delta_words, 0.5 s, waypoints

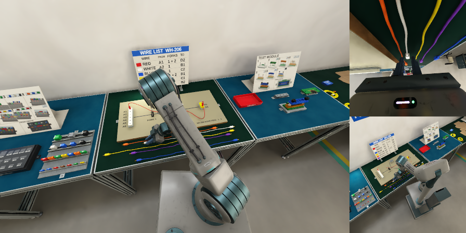R -173 728 380, -73 67 -15, 20 0 -98, 19. Base. Camera 1604, 0 78 62, 100 0 0

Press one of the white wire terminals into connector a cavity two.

R left 6 down 6 tipaway 0 B500500500
